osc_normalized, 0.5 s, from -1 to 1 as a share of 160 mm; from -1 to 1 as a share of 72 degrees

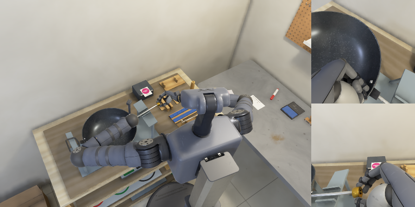R 491 -7 232, 5 70 -71, 100 -2 4, 15, tips 14 30 124, 25 61 127, 6 58 124, -10 43 56, -22 41 51. L 457 190 191, 34 -57 -75, -44 -80 41, 0, tips 21 -44 81, 17 -49 125, 6 -44 74, -10 -40 66, -22 -39 60. Base. Camera -412 401 1478, 57 -24 -78, -36 -93 2

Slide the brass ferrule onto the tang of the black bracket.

[0.023, 0.065, -0.018, -0.004, 0.003, 0.013, 0.99, 0.006, 0.030, -0.008, 0.004, -0.006, 0.000, 0.000, -0.006, 0.000, 0.000, 0.000, 0.000, 0.000, 0.000, 0.000, 0.000, 0.000, 0.000, 0.000, 0.000, 0.000, 1.00, 0.000, 0.000, 0.000, -0.002, 0.006, -0.003, 0.000, 0.000, 0.000, 0.000, 0.000, 0.000, 0.000, 0.000, 0.000, 0.000, 0.000, -0.001]
